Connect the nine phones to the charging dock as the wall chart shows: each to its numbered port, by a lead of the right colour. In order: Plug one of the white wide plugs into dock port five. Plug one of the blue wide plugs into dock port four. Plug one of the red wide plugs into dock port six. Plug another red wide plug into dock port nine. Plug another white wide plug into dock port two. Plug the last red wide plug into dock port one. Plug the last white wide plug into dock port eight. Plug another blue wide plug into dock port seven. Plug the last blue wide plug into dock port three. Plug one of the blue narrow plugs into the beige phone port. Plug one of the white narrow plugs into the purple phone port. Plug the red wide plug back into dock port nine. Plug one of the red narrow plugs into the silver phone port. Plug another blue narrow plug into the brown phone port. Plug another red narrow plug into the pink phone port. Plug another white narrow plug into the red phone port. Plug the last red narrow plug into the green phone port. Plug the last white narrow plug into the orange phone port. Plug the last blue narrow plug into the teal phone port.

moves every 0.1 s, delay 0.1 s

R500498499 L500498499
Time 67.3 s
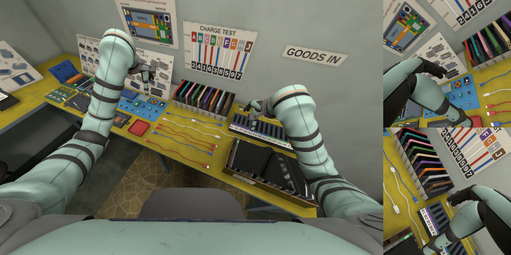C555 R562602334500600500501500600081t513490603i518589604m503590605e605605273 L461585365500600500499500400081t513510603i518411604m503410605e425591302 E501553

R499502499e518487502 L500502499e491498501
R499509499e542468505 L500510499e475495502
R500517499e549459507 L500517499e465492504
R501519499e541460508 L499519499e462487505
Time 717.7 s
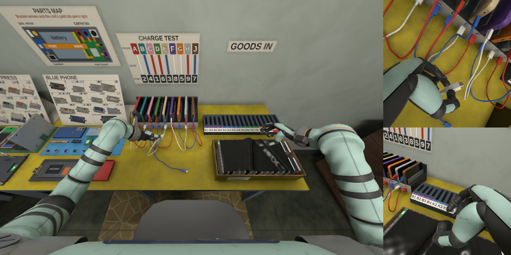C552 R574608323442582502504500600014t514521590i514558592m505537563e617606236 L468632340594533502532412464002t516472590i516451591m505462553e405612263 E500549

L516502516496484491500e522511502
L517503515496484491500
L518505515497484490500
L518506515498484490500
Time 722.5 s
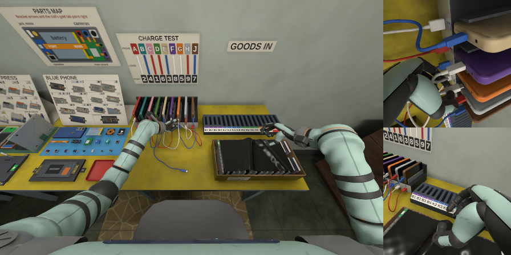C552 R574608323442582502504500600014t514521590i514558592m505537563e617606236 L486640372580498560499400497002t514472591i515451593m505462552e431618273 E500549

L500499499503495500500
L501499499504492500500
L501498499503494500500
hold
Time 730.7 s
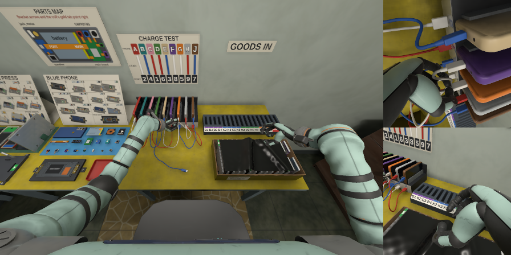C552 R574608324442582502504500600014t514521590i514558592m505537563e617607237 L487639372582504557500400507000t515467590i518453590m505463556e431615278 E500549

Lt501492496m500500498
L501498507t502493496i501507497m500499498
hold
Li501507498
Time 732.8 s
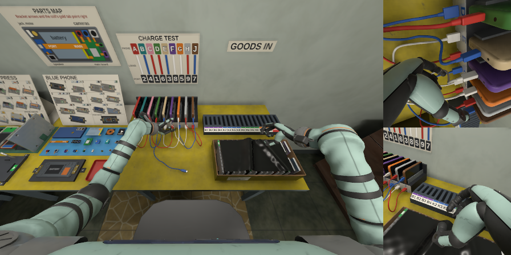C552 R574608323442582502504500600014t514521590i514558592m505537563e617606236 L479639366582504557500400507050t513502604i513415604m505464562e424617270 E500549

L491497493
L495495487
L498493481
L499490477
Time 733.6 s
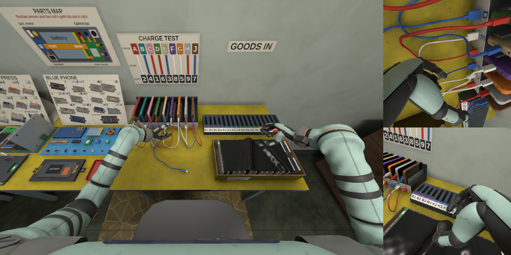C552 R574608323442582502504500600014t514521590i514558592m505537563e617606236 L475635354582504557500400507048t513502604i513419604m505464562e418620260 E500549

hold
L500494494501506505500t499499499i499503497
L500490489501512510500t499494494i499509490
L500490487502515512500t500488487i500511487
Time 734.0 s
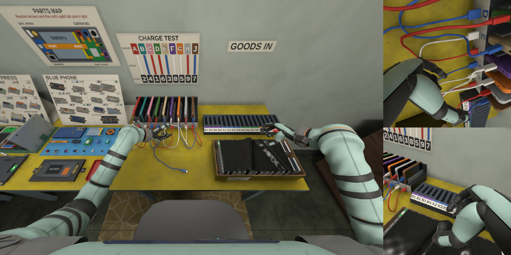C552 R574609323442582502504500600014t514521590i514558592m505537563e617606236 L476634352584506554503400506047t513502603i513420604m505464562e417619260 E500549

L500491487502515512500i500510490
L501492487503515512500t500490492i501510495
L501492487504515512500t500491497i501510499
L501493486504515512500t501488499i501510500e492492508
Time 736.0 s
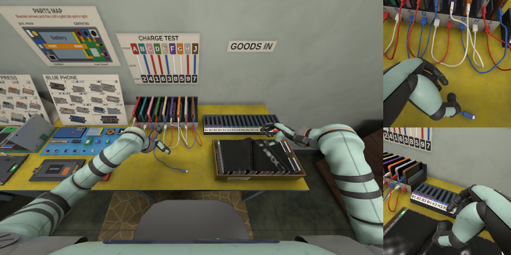C552 R574608323442582502504500600014t514521590i514558592m505537563e617606236 L479635322571569484538444427010t514477590i514445592m505463562e402610263 E500549

L501510490512514503500
L502510490512514503500
L502511491512514503500
L502512491512514502500
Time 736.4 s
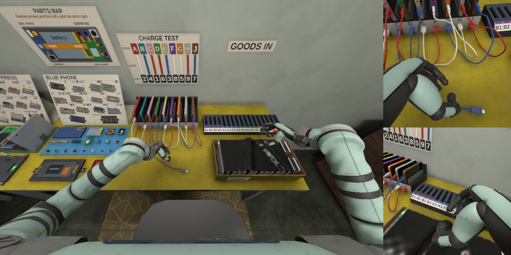C552 R574608323442582502504500600014t514521590i514558592m505537563e617606236 L480641317562577482521462410010t514477590i514445592m505463562e401611256 E500549

L502512492512514501500
L502511492512515500500
L503511492512515499500
L504512492512514498500
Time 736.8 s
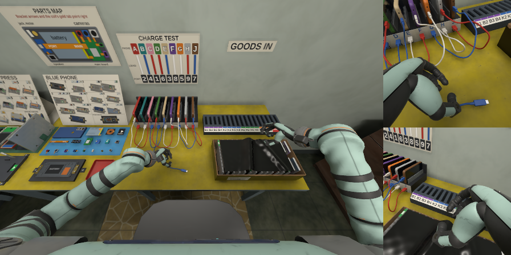C552 R574608323442582502504500600014t514521590i514558592m505537563e617606236 L481646315557580483503478403010t514477590i514445592m505463562e399611252 E500549

L505512494512514498500
L506512495511513498500
L507511496509510498500
L505506497505506499500
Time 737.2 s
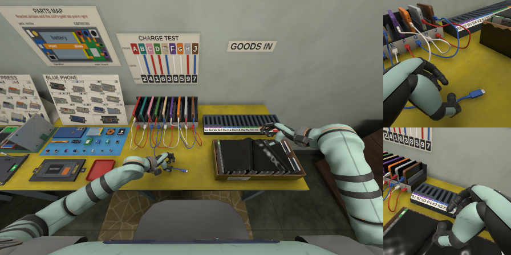C552 R574608323442582502504500600014t514521590i514558592m505537563e617606236 L483652312556582486479497402010t514477590i514445592m505463562e397610249 E500549

L501501499
hold
hold
L510504497
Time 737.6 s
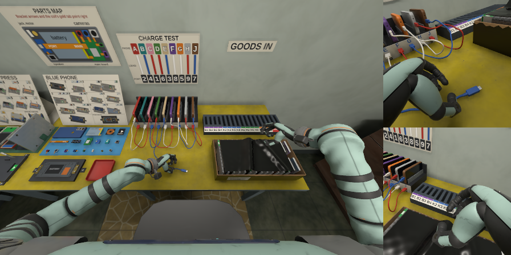C552 R574608323442582502504500600014t514521590i514558592m505537563e617606236 L484654312556582486476500403010t514477590i514445592m505463562e396610249 E500549

L519510494500499499500
L520513494
L518514495501499500500
L512513496
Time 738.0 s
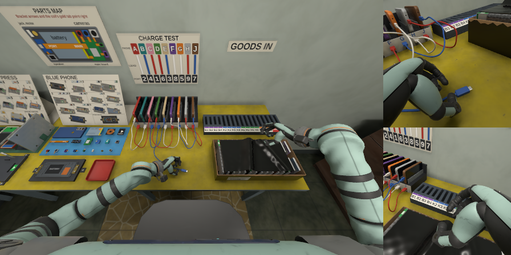C552 R574608323442582502504500600014t514521590i514558592m505537563e617606236 L490658310556582487477500403010t514477590i514445592m505463562e402615248 E500549

L505510497500499500500
L501505499
hold
hold
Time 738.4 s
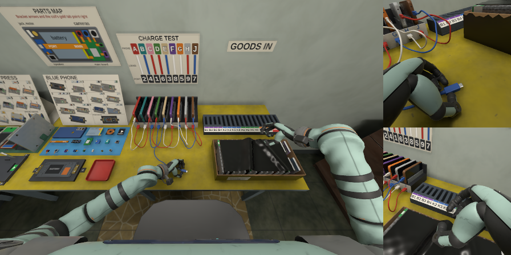C552 R574608323442582502504500600014t514521590i514558592m505537563e617606236 L494662310557582488478500402010t515477590i515445591m505463562e407618246 E500549

hold
Lt499495501i500504501
Lt500495501
Li501505500
Li501505500
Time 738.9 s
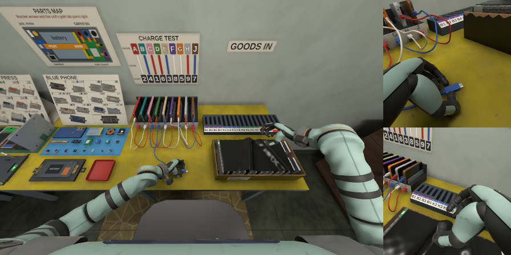C552 R574608323442582502504500600014t514521590i514558592m505537563e617606236 L494662310556582488478500402005t515473591i515448592m505463562e407618246 E500549

Li500505500
Lt499503500i499500500
Lt500496497i501506497m500500499
Lt501489493i503511492m500500497
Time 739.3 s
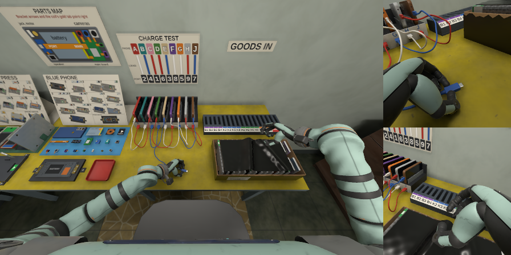C552 R574608323442582502504500600014t514521590i514558592m505537563e617606236 L494662310556582488478500402004t515473590i515451591m505463562e407618246 E500549

Lt501484491i503515490
Lm500500497
L499497499t501483491i502516490m500500497
L499494499
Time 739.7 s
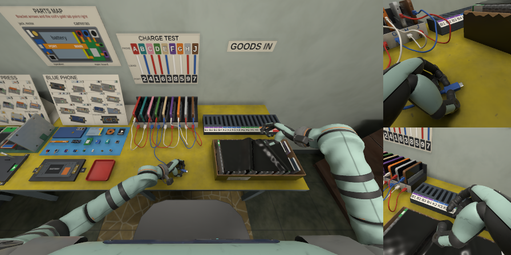C552 R574608323442582502504500600014t514521590i514558592m505537563e617606236 L494663310556582487478500402002t516472590i516451591m505463559e407618246 E500549

L498489500t501485492i502515491m500500497
L496484501t500489495i501511494
L494481501t500493496i501507496m500500497
L492481500
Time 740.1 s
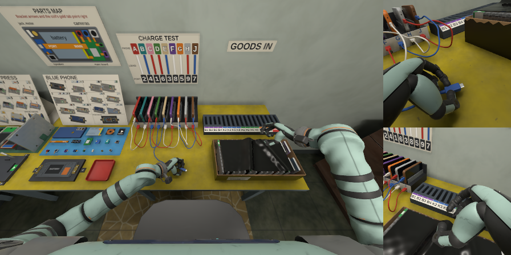C552 R574608323442582502504500600014t514521590i514558592m505537563e617606236 L493658310556582488478500402002t515472590i518452592m505463556e405617246 E500549

L493486500m500500498
L497493500t501493497m500499498
hold
hold
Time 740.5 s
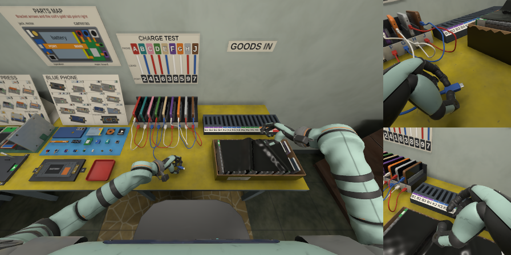C552 R574608323442582502504500600014t514521590i514558592m505537563e617606236 L491653310556582488478500402003t515472590i517452592m505462553e403615247 E500549

hold
hold
L488495498496496501500
L477493497492492501500
L473492497490489501500
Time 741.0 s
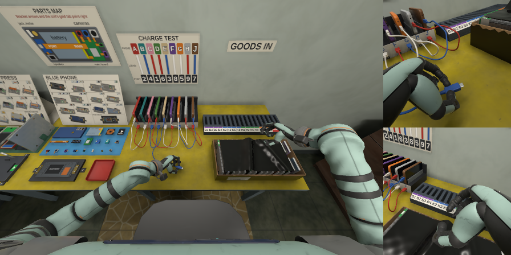C552 R574608323442582502504500600014t514521590i514558592m505537563e617606236 L487652310556582486482496402003t515472590i517452592m505462553e401614246 E500549

L472492497489487501500
L471492496488486500500t502492496i501508495
L471492496487486499500t502490495i501510494
L471493496487486499500t502488494i501511493
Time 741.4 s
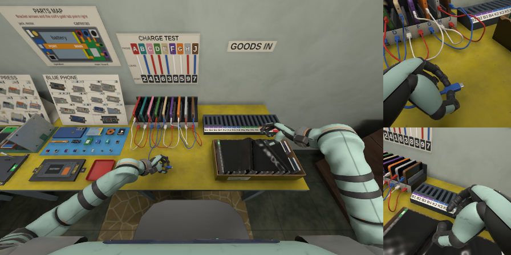C552 R574608323442582502504500600014t514521590i514558592m505537563e617606236 L475649309559579484502479402003t516472590i517452591m505462553e396611242 E500549

L471493497488486498500t502486493i501513492
L471492497488486497500t501490496i500509495
L471492497488487497500t501492497i501507496
L472492497488487496500
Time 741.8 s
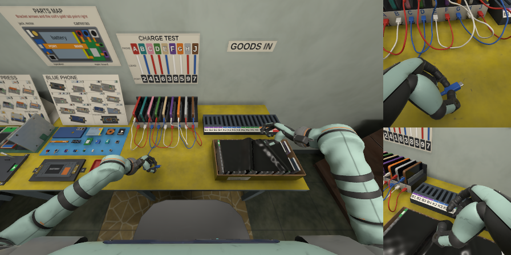C552 R574608323442582502504500600014t514521590i514558592m505537563e617606236 L461646307566573482523458412003t516472590i516452592m505462553e388603238 E500549

L472492499489486496500
L472491503489486495500
L473490507489487494500
L476489512489487494500
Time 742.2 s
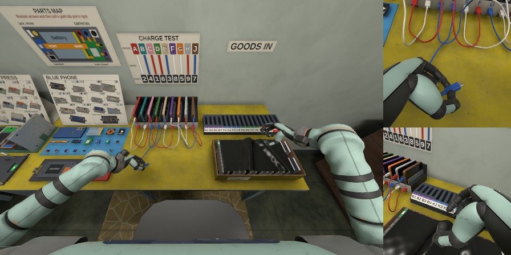C552 R574608323442582502504500600014t514521590i514558592m505537563e617606236 L451643308574565485534444425003t516473590i515452591m505462553e383597237 E500549

L479489516490486494500
L484489520490486493500
L488489522491486492500
L491489524491486491500i502508495
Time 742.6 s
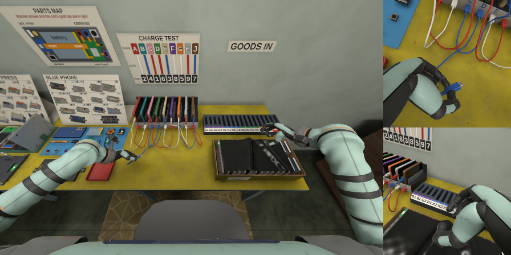C552 R574608323442582502504500600014t514521590i514558592m505537563e618606236 L442638318584554493542427446003t516473590i515452591m505462553e379591242 E500549

L493490525492486491500t501490495i502509494
L494491525493486491500t501488494i502511493
L495491525493486490500t501486493i502513492
L496492525493486490500t501484491i502514490
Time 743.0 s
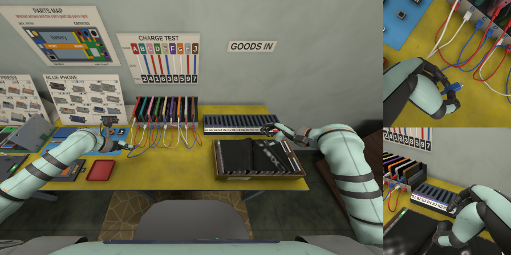C552 R574608323443582502504500600014t514521590i514558592m505537563e618606236 L440633330591540506540415464003t516472590i516452591m505462553e380590250 E500549

L496494525494486490500t502483490i503516489
L496496526495486489500
L496498526496486489500t501481490i503517489
L495501525496486489500t501481490
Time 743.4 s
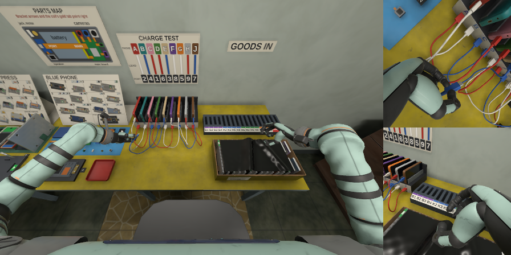C552 R574608323443582502504500600014t514521590i514558592m505537563e618606236 L438632341594528520532408478003t517473590i515452591m505462553e382592254 E500549

L496504525496486488500
L496507525497486488500
L496509525498486488500e518518509
L497509525499486488500
